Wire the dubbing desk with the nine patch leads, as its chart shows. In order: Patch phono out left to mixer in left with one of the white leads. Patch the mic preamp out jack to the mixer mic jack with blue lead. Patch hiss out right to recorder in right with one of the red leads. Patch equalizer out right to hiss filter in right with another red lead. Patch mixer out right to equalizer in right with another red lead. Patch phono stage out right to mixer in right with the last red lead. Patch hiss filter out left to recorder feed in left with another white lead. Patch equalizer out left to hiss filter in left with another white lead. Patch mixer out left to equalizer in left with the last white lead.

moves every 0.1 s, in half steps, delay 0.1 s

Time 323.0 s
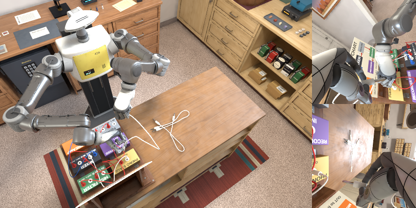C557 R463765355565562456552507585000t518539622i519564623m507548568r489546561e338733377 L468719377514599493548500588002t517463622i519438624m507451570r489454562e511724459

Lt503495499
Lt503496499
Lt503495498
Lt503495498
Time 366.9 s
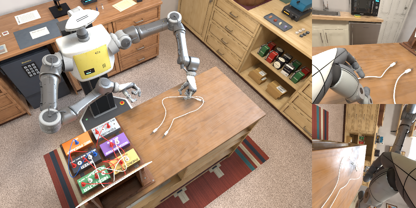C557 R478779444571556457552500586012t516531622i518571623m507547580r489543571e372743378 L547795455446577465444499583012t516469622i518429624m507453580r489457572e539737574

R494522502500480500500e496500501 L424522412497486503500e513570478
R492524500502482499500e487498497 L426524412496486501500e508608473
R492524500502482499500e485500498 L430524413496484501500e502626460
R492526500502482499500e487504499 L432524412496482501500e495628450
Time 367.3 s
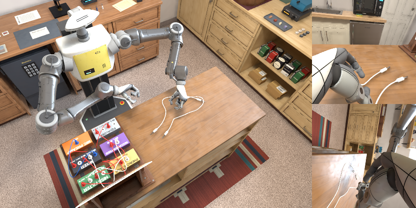C557 R477783446576556467540500592012t516531622i518571623m507547580r489543571e368744377 L531799438449576459437499577012t516469622i518429624m507453580r489457572e542758564

R492530502500482500500e491508498 L432528412496484501500e487624435
R494530502500486500500e494510500 L435532418498488501500e482608430
R496528501501492502500e498514501 L448532435498492501500e481580443
R496524501e502516501 L463526454
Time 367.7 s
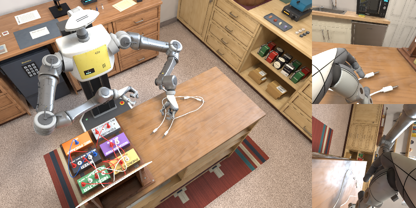C557 R475789447579556474531500595012t516531622i518571623m507547580r489543571e366747377 L518805422452575454430499572012t516469622i518429624m507453580r489457572e539781549

R498514501e504508501 L481516476
R499506498e504500501
Re502496499 L499504498
hold
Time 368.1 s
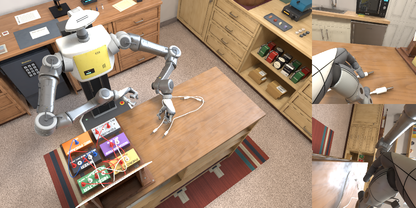C557 R475790447579556474531500595012t516531622i518571623m507547580r489543571e366748377 L516806419452574453430500571012t516469622i518429624m507453580r489457572e538784546

L499504496
hold
L499504496
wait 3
L486518485
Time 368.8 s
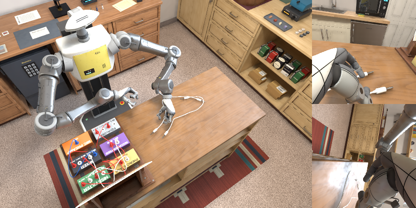C557 R475790447579556474531500595012t516531622i518571623m507547580r489543571e366748377 L516806419452574453430500571012t516469622i518429624m507453580r489457572e538785545

L474532472
L468538463
L468538465
L469544467
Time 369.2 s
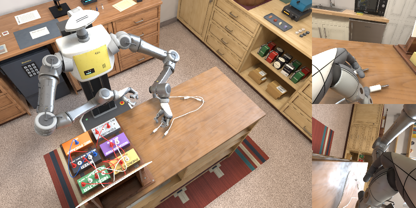C557 R475790447578556474531500595012t516531622i518571623m507547580r489543571e366748377 L510813413452574453430500571012t516469622i518429624m507453580r489457572e535793539

L474550472
L485542481
L494530491
L499516496
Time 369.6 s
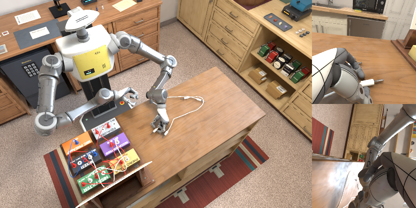C557 R475790447579556474531500595012t516531622i518571623m507547580r489543571e366748377 L506820410452574453430500571012t516469622i518429624m507453580r489457572e530799536

L499508498
hold
hold
hold
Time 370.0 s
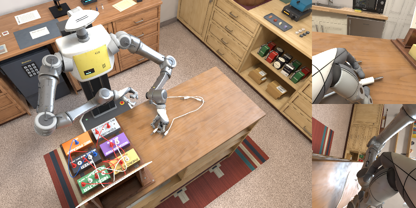C557 R475790447579556474531500595012t516531622i518571623m507547580r489543571e366748377 L506820410452574453430500571012t517469622i518429624m507453580r489457572e530799536

Lt500498500i500503500
Lt500496500i500505500
hold
Lt501496500i501505500
Lt501496500i501505500
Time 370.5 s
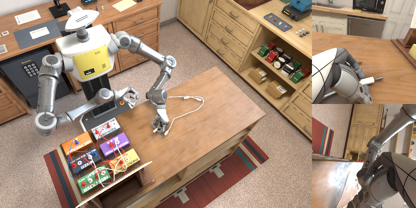C557 R475790447579556474531500595012t516531622i518571623m507547580r489543571e366748377 L506821410452574453430500571006t517465622i518434624m507453580r489457572e530799536

Li501505500
Lt500501501i499500500
Lt500495499i500505498m500500499r500500499
Lt501490497i502510495m500500496r500500497
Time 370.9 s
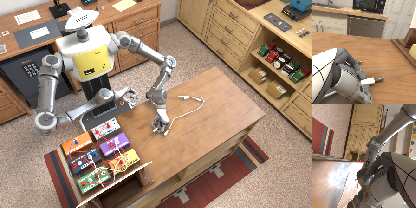C557 R475790447579556474531500595012t516531622i518571623m507547580r489543571e366748377 L506821410452574453430500571003t517464622i519436624m507453580r489457571e530799536

Lt501486495i503514493r500500497
L501494498t501487495m500500496r500500497
L502468499t501487496m500500497r500500497
L502436501t501489497i501511495m500500497r500500497e527456508
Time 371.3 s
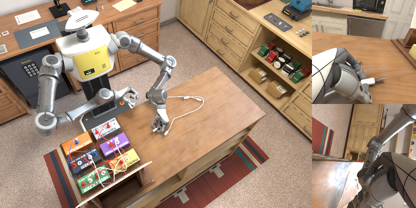C557 R475790447579556474531500595012t516531622i518571623m507547580r489543571e366748377 L507818410452574453430500571001t518462622i520438623m507453575r489456567e531798535

L502412506t500493498i500507497m500500497r500500497
L502398508502504499500t500494498i500506497m500500497r500499497
L502396508505508497500t500494498i501506497m500500497r500499497
L504396507508512492500t500492497i501507496m500500497r500499497
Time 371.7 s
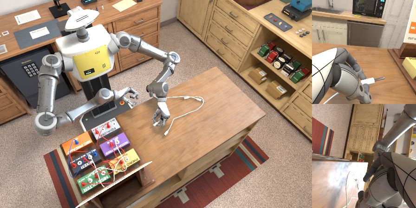C557 R475790447579556474531500595012t516531622i518571623m507547580r489543571e366748377 L507798412452575455431500573002t517463622i519438623m507453571r489456563e539785534

L504396509510514489500t501491497i502509496m500499497
L505396511510514491500t501489496i502510495r500499498
R501502498 L503396512508514492500t501488496i502511495
R501500498 L505394511508516490500t501487495i502512494r500498499
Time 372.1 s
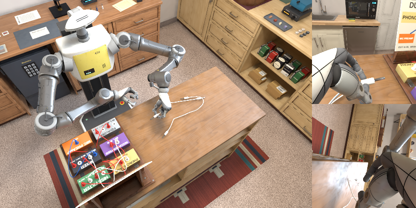C557 R475790447579556474531500595012t516531622i518571623m507547580r489543571e366748377 L508776415454581464438500579001t518462622i519438623m507452568r489454561e545766531

R503498497 L505396513509516487500t501489496i502511495
R507498496 L505396513509518487500t501488496i502512494
R510498497 L504398515509518487500t501487496
R512496499500502500500 L504396515509518487500t501489496i502511495
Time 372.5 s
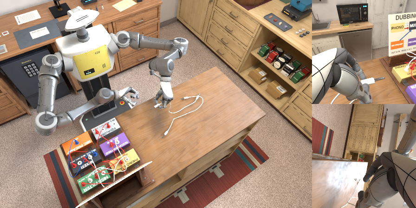C557 R477789447579556474531500595012t516531622i518571623m507547580r489543571e367747377 L509755419457587474449500586001t518462622i519438623m507452568r489453560e548748529

R512496499 L504396515509518485500t501491497i502509496
R516496498502502499500 L505396517508520483500t501489496i502510495
R518496497502502499500 L505396519508520483500t500493498i501507497m500499499
R522496498500504500500 L505398519508522483500t500495499i501505498
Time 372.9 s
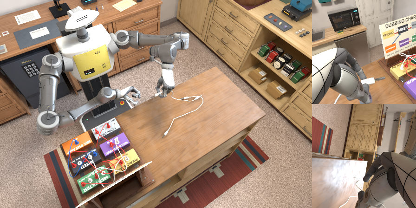C557 R480788447578557474532500595012t516531622i518571623m507547580r489543571e370746378 L510733424465592485461500592002t518462622i519438623m507451568r489453560e548733525

R527498499 L505400519508522482500t500495498
R531498500499504498500 L506398521507524480500t500494498
R535498499499504498500 L504398524507524478500t500494498
R537500501500504500500 L505402526507524478500
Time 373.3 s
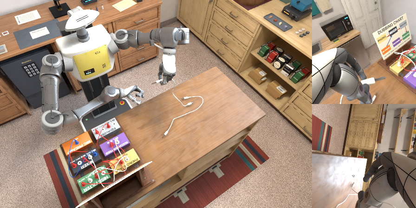C557 R486787447578556471535500594012t516531622i518571623m507547580r489543571e376746379 L512712430476597494476500597003t517463622i520438624m507451567r489453560e545720519

R541500500500504500500 L505404528506526476500
R546502501500506500500 L505412528504528476500
R546504501 L505422528502528475500e480432509
R544506501502504499500 L505434528502528475500e479430530
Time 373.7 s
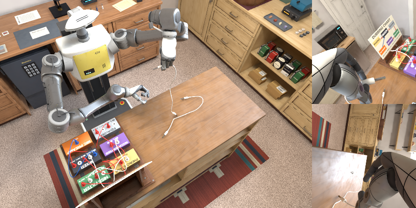C557 R495787448576556468538500592012t516531622i518571623m507547580r489543571e384746382 L514694437493600500496500600003t517463622i520438624m507451567r489453560e541708515

R542506502501506498500 L504444530500526475500t500494498i500506497e481436538
R539508500499506498500 L503462528500526475500t501492497i501508496e487456536
R537512499500504500500 L505480526497526474500t501493498i501507497e495476536
R532514498500504500500 L504504524496528476500t500494498i501505498
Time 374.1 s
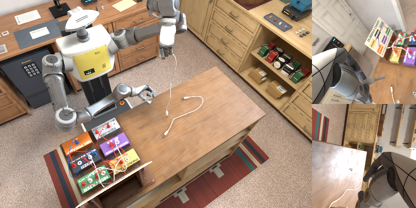C557 R504788449575556466541500591012t516531622i518571623m507547580r489543571e391749385 L515685443511599499515500599002t517463622i519438623m507451567r489453560e538699520

R526514497 L506532523496526476500t500494498
R518514499500502500500 L505548519497522482500
R510512499500502500500 L501552512497512490500i501506497
L499542504499504498500t500492497i501508496
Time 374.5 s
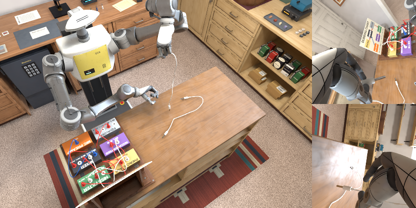C557 R508790449575556464543500590012t516531622i518571623m507547580r489543571e395751386 L517692448523597493529500596003t517463622i519438624m507451567r489453560e541704528

R501504496 L499524498t501493498i501507497
Lt501494498i501505497
Lt500494498
L499502496t500494498
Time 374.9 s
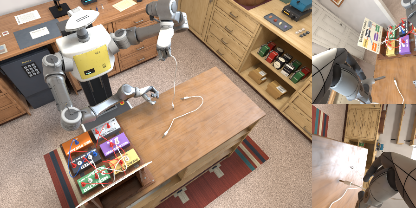C557 R508790449575556464543500590012t516531622i518571623m507547580r489543571e395751387 L517695448523597493529500596003t517463622i519438623m507451567r489453560e542706530

Li501506498
hold
hold
hold
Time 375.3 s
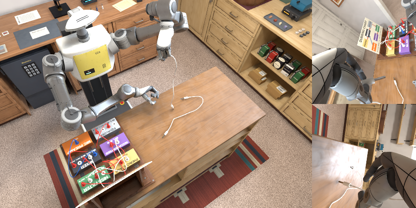C557 R508790449575556464543500590012t516531622i518571623m507547580r489543571e395751387 L517695448523597493529500596003t517463622i519438624m507451567r489453560e542706530

hold
hold
hold
R527526501504504491500
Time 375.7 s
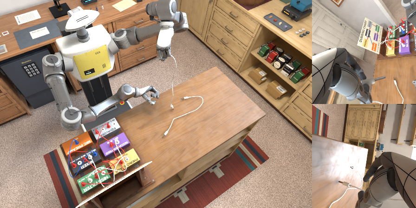C557 R508790449575556464543500590012t516531622i518571623m507547580r489543571e395751387 L517695448523597493529500596003t517463622i519438624m507451567r489453560e542706530

R554548509508508483500
R567562512509510479500
R569560513509510477500
R568562514510512477500
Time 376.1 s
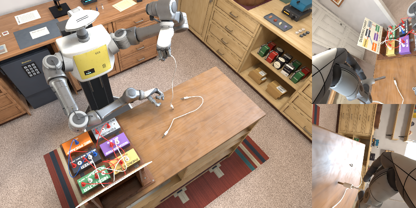C557 R520800451579548462548489587012t516531622i518571623m507547580r489543571e399776396 L517695448523597493529500596003t517463622i519438624m507451567r489453560e542706530

R565560512509510479500
R557544498505506486500
R549526483502502493500
R499504496500500500500
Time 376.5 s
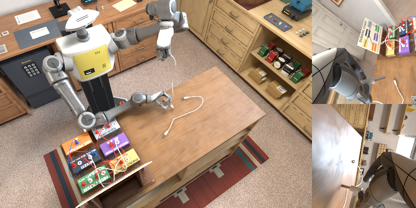C557 R529807452581543460551482584012t516531622i518571623m507547580r489543571e401793407 L517695449523597493529500596003t517463622i519438624m507451567r489453560e542706530

hold
hold
hold
hold
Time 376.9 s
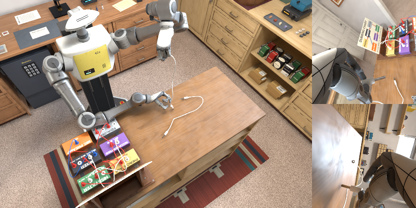C557 R529807452581543460551482584012t516531622i518571623m507547580r489543571e401792407 L517695448523597493529500596003t517463622i519438624m507451567r489453560e542706529

hold
Re508480490
Re515452478
Re522432472
Re524422471
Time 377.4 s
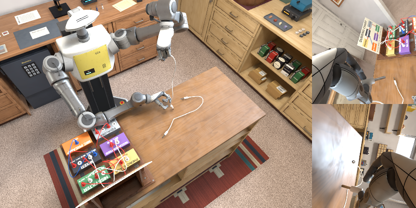C557 R529807453581543460551482584012t516531622i518571623m507547580r489543571e403786404 L516695449523597493529500596003t517463622i519438624m507451567r489453560e542706530

R504506491e529418476
Re532416481
Re533410485
Re537402490
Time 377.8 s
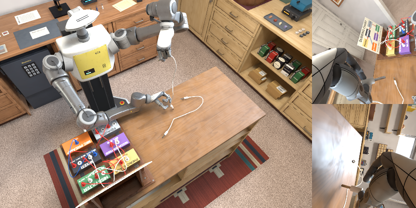C557 R530807451581543460551482584012t516531622i518571623m507547580r489543571e408771400 L517695448523597494529499596003t517463622i519438624m507451567r489453560e542706529

Re539400498
Re532424504
hold
hold
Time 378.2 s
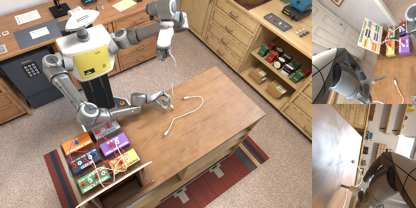C557 R530807452581542460551482584012t516531622i518571623m507547580r489543571e413759400 L517695448523597493529500596003t517463622i519438624m507451567r489453560e542706530

hold
hold
R514510492502510499500
R528516487502520499500e536484528
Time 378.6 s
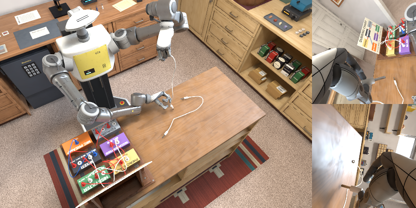C557 R530807452581543460552482584012t516531622i518571623m507547580r489543571e414759401 L517695448523597493529500596003t517463622i519438624m507451567r489453560e542706530

R529514486502516499500e531484525
R523508486
R512504489
hold
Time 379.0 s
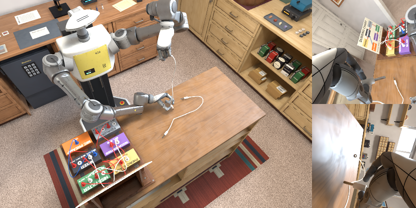C557 R535809449577543453559481579012t516531622i518571623m507547580r489543571e417759404 L517695448523597493529500596003t517463622i519438624m507451567r489453560e542706530

hold
hold
Rt500502500i500499500
Rt501505500i500495500
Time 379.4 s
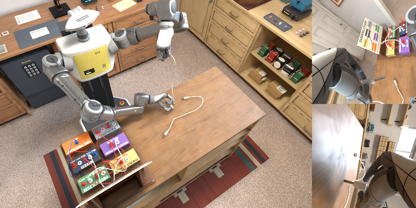C557 R535809449577543453559481579012t516531622i518571623m507547580r489543571e417759404 L517695448523597493529500596003t517463622i519438624m507451567r489453560e542706530

Lt500495499i500505498m500501501
Rt501505500i501495500 Lt500495499r500501501
Rt501505500i501495500
Rt501505500i501495500 Lt500495498m500500501
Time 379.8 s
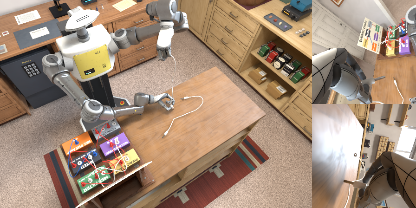C557 R535809449577543453559481579004t517536622i519566624m507547580r489543571e417759404 L517695448523597493529500596002t517463623i519438624m507452568r489454561e542706530

Rt500501500i500499500
Rt500505498i500495497m500500499r500500499 Lt500495498
Rt501509496i501491495m500500496r500500497 Lt500496499
Rt501512496i502489495
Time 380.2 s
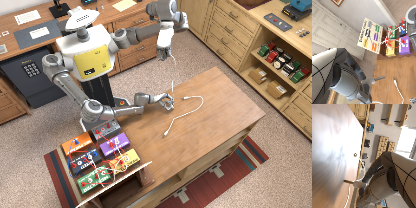C557 R535809449577543453559481579001t518538622i519564623m507547579r489543570e417759404 L517695448523597493529500596002t517463622i519438624m507452569r489454561e542706530

R499498498t501511496m500500497r500500497 L500504494
R495476495498500501500t501510497m500500497r500500497 L502508485498496494500
R485452491497502503500t501510496m500500497r500500497 L506516474497494488500
R471430485497508505500t501510496m500500497r500501497e505392486 L511530454495490483500
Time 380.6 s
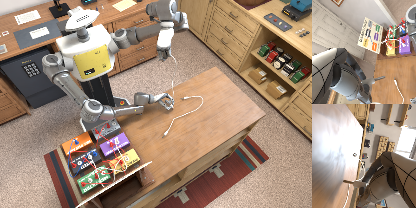C557 R534806448577543452559482579000t518539622i519564623m507548574r489543566e417753402 L518696447525596493528500596003t517463623i519438624m507452569r489454561e542706529

R458422482498516507500t501510496m500500497r500501497e502368491 L519542437494486477500
R451424480498526509500t501510497m500500497r500501497e505364505 L524552424495484474500t500495498
R449436478501534510500e505380513 L527554419495484474500t500494498i501506497
R446448477501536510500t501510497m500501497r500501498e505398519 L528558416495486474500t500493497i501507496
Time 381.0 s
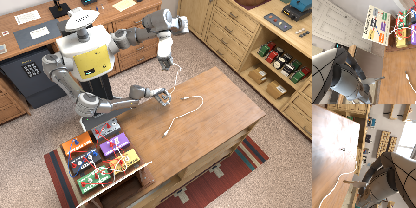C557 R525790445568546443569486571000t518539622i519564623m507548570r489545562e416730401 L522704435541591493518499598002t517463622i519438624m507452569r489454561e542709520

R445456477501536510500e504408522 L527558414495486472500t500492497i501508496m500500499r500500499
R445462477501536510500e504422524 L527558414497486474500t501491497i502509496
R447466479503538510500t501510496r500501499e504432524 L526556417497486474500t500490496i502510495
R449472478504538509500e505440526 L527554419497486474500t500490496
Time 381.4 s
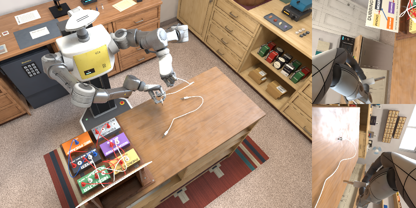C557 R513781440549551429585491551001t518539622i519564623m507549568r489546561e416716403 L529715418556582497508499600002t517463622i519438623m507452568r489454560e541715508

R451474478504538509500 L525554421497486474500t500490497
R451476480504536509500t501510497 L526552423500486475500t500490497r500499500
R454478481504536509500 L524550426500488475500t500490497
R458480480504536507500 L521548430500488475500t500490497
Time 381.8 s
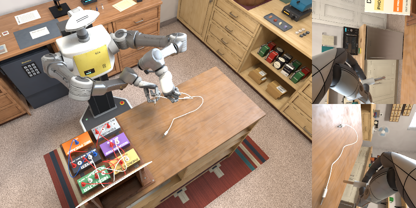C557 R502776436526556421596495528001t518539622i519564623m507549568r489546560e415708406 L534724404570572503497499600002t518463622i519438623m507452568r489453560e538720495

R463482483504536507500 L519544437500488475500t500490497
R474484486504528507500 L514534451501488479500t500490497
R483490492503520505500e508472523 L510522466500492485500t500490496
R493496496503512503500e506480517 L506512482t500490496
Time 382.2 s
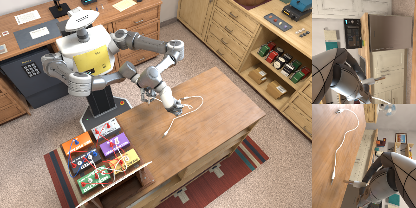C557 R494772433506559419600499507001t518539622i519564623m507549568r489546560e415703408 L538731393579560509489499599002t518463622i519438623m507452568r489453560e534724486

R498500499 Lt500493497i501506497
Lt500496499i501504499
Lt500496499m500500501r500501501
Lt500496499
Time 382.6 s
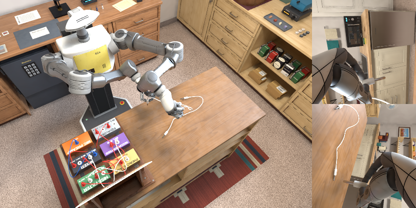C557 R493771433503559419600500504001t518539622i519564623m507549568r489546560e416703409 L539732392580559510488500599002t517463622i519438624m507452568r489453560e534724485

Lt500495499
hold
R499502496 L498502494
hold
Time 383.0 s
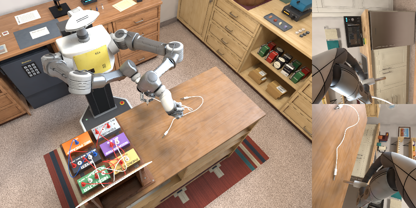C557 R493771433503559420600500504001t518539622i519564623m507549568r489546560e416703409 L539732392580559510488500599002t517463622i520438624m507452569r489454561e534724485

hold
L501504496
hold
B499498496
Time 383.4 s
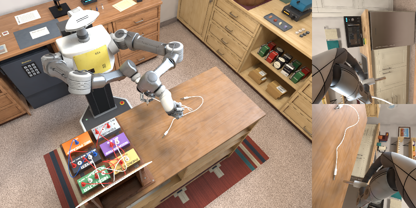C557 R493771433503559420600500504001t518539622i519564623m507549568r489546560e416703409 L539732392580559510488500599002t517463622i520438624m507452569r489454561e534724485

B496494484
B491488468
B487483453
B483478440
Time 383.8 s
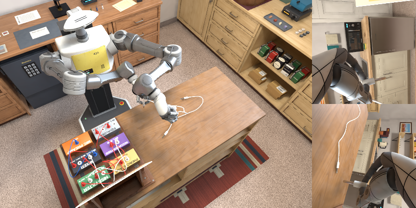C557 R481771425496559420600501495001t518539622i519564623m507549568r489546560e401703408 L524732381580559503496500600002t517463622i520438624m507452569r489454561e525724474

B481475432
B479473428
B480474429
B481476434
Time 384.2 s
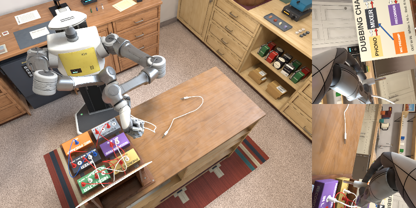C557 R446771411480559422597500476001t518539622i519564623m507549568r489546560e365703410 L478732359580559487516500599002t517463622i520438624m507452569r489454561e500724450

B484480445
B488485458
B493491474
hold
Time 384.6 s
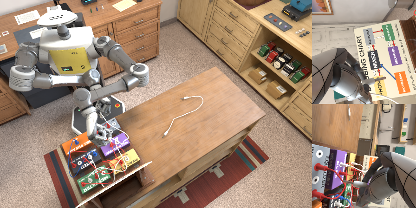C557 R423771406471559425593500464001t518539622i519564623m507549568r489546560e343703415 L448732351578559477528500596002t517463622i520438624m507452569r489454561e482724438

hold
hold
hold
hold
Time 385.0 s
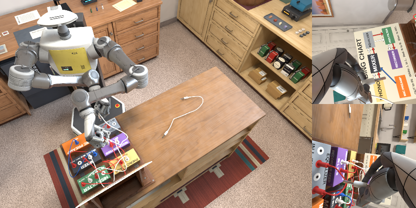C557 R424771406470559425593501463001t518539622i519564623m507549568r489546560e343703415 L449732350577559477529500596002t517463622i520438624m507452569r489454561e482724438

hold
hold
hold
hold
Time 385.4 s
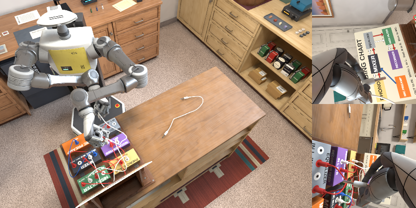C557 R423771406470559425593500463001t518539622i519564623m507549568r489546560e342703415 L449732350577559477529500596002t517463622i520438624m507452569r489454561e482724438

hold
hold
hold
hold
R498540486500506500500 L506532484500496500500
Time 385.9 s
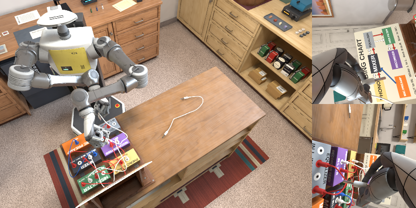C557 R423771406470559425593500463001t518539622i519564623m507549568r489546560e342703415 L449732350577559477529500596002t517463622i520438624m507452569r489454561e482724438

R500578475500512500500 L513562470500492500500
R502600475498514501500e543558497 L519582462500490500500i500505497m500500501
R499594482498510501500e540550502 L515574463500492500500r500500501
R498558492499506498500 L507546480
